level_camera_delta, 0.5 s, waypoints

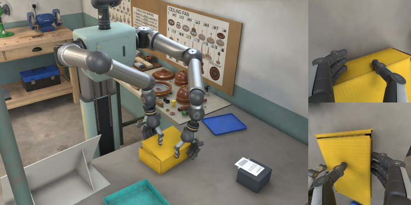R -2 931 1282, 12 98 -14, -66 19 73, 58, tips 0 -41 145, 23 35 147, 0 35 147, -23 35 147. L 147 974 1216, -22 97 -12, -87 -25 -42, 62, tips 0 40 145, 23 -39 147, 0 -39 147, -23 -39 147. Base. Camera 1834, 0 48 87, 100 0 0

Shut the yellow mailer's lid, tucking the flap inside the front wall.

R496512504518500517488t500508499i500496499m500496499r500496499 L500499500500501501502t500502500i500500500m500500500r500500500 B500500500
